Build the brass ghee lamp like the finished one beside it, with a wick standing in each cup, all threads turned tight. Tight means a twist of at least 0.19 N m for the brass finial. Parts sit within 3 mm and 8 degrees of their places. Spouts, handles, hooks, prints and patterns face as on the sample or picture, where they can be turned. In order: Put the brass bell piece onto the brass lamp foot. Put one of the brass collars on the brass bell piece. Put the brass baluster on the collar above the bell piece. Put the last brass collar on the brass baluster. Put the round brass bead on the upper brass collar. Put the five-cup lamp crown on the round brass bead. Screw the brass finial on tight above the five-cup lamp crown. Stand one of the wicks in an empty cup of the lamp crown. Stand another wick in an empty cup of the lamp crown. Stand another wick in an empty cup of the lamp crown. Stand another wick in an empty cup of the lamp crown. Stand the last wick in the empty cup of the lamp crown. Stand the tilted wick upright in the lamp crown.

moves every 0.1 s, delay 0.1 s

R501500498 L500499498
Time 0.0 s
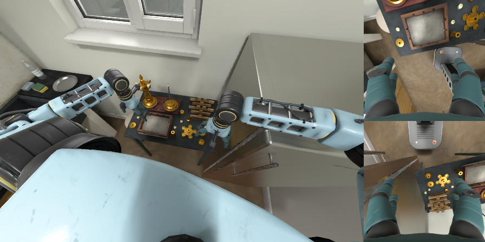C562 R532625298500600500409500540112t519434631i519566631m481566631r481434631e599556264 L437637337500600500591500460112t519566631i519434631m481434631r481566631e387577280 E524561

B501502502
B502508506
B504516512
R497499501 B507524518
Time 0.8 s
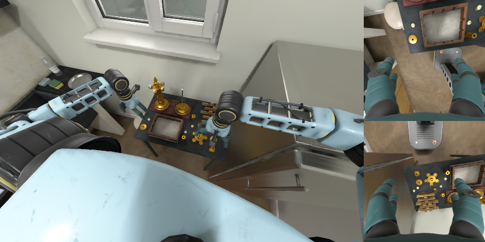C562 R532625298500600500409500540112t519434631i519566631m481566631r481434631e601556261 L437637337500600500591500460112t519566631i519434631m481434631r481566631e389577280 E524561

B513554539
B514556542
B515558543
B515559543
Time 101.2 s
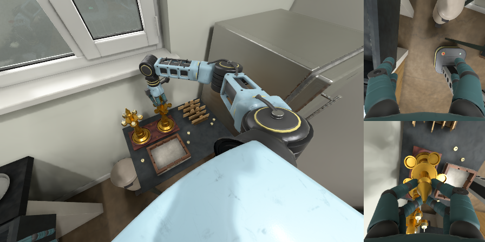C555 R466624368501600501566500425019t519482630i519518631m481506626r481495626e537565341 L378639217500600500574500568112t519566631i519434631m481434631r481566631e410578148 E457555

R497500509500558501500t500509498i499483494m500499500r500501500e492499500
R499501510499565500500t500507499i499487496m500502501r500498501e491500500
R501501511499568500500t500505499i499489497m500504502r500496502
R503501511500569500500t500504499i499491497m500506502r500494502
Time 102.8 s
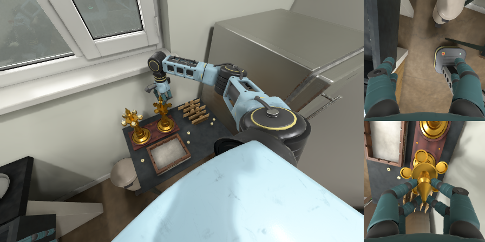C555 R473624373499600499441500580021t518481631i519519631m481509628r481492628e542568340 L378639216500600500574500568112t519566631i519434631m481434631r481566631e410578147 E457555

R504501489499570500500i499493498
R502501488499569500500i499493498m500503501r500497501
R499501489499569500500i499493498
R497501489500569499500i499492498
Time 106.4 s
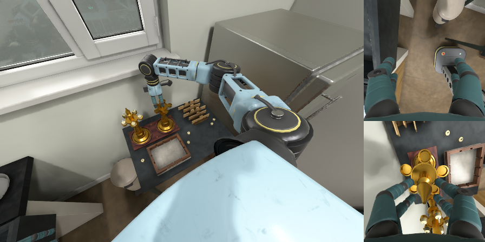C555 R465625369501600501539500408038t519473631i519527631m481527631r481474631e536566341 L378639216500600500574500568112t519566631i519434631m481434631r481566631e410578147 E457555

R506500494500453501500t500505500i500494500m500495500r500504501
R505500496500471500500t500505500i500494500m500495500r500504501
Rt500505500m500495500r500504500
Rt500501499i500497499m500498499
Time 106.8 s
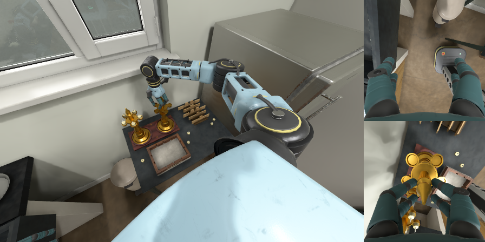C555 R467625367500600501581500441024t519479631i519520631m481520631r481478631e539564341 L378639216500600500574500568112t519566631i519434631m481434631r481566631e410578147 E457555

Rt500504498i500493497m500494498r500507497
Rt500507497i500488495m500490496r500511496
R501499500500502500500t500508498i500486495m500489496r500511496
R499499501500513500500
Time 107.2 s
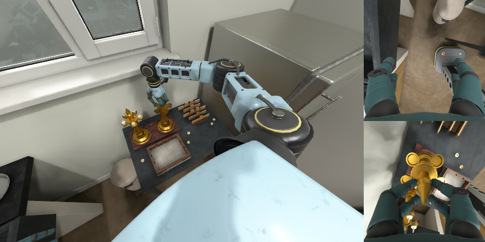C555 R467625367500600501581500442021t519481630i519518631m481513628r481487629e539564341 L378639216500600500574500568112t519566631i519434631m481434631r481566631e410578147 E457555

R497499503500528500500t500508498m500496499
R496499505500546500500
R496499508500559500500r500501500
R497499510500567500500
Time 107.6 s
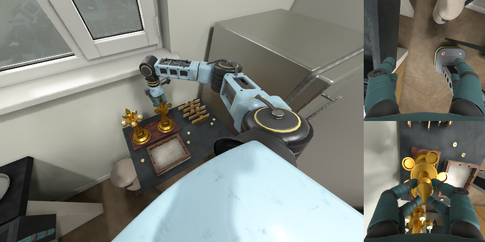C555 R466625368501600500554500416021t519482630i519519631m481507627r481492627e537565341 L378639216500600500574500568112t519566631i519434631m481434631r481566631e410578147 E457555

R499499511500570500500e491500500
R501499511500570500500
R504499511500570500500
R506499509500570500500
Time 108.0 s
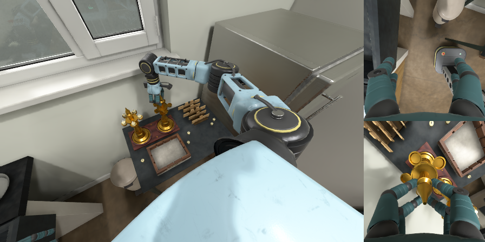C555 R465625372501600499472500404021t519482630i519519631m481507627r481492627e535565341 L378638216500600500574500568112t519566631i519434631m481434631r481566631e410578147 E457555

R508499508500571500500t500506498i500487496m500501500r500499500
R510499507500571500500i500488496
R511499505500571500500e506501500
R512499502500570499500i500487495e508500500
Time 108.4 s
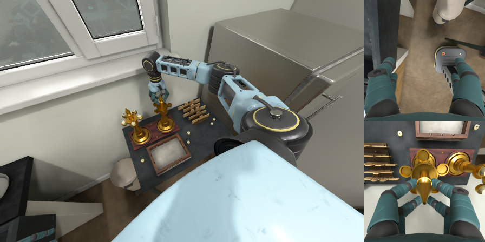C555 R467625375500600499409499459021t519481630i519519631m481508627r481491627e536567340 L378638216500600500574500568112t519566631i519434631m481434631r481566631e410578147 E457555

R512499500500570499500t500507498m500499500r500501500e509500500
R512499498500570500500i500486495
R512499495500571500500
R510499493500571500500i500487496
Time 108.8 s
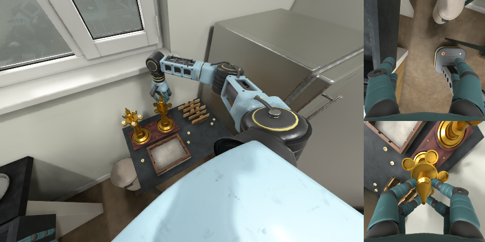C555 R471625375500600499410500543021t519481631i519518631m481508627r481492627e539567340 L378639216500600500574500568112t519566631i519434631m481434631r481566631e410578147 E457555

R509500491499571500500
R507499490499570501500e510502499
R505500489500570501500i500489496m500501500r500499500
R502499488500571500500t500507498m500501501
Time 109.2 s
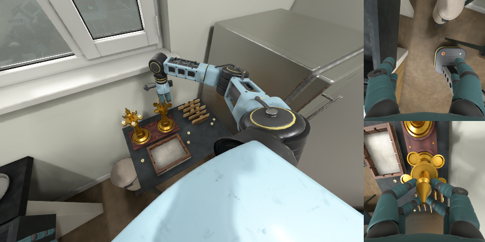C555 R474625372499600499474500597021t519481631i519518631m481508627r481492627e544569340 L378639216500600500574500568112t519566631i519434631m481434631r481566631e410578147 E457555

R499499488500571500500i500490497m500502501r500499501
R497499489499571500500r500499501
R495499490499571500500
R493500491500571500500e493504499
